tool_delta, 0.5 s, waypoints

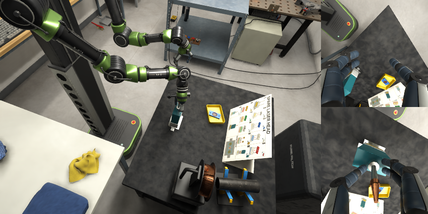R 145 863 587, -2 100 5, -14 -5 99, 33, tips 0 -26 146, 12 24 147, -12 24 147. L 182 800 917, -1 100 -1, 92 1 39, 70, tips 0 44 145, 12 -43 147, -12 -43 147. Base. Camera 1054, 3 83 56, 100 -4 0

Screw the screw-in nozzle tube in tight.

R500499501502504367500t500500500i500500500m500500500 L500500500500500500501t500500500i500500500m500500500 B500500500
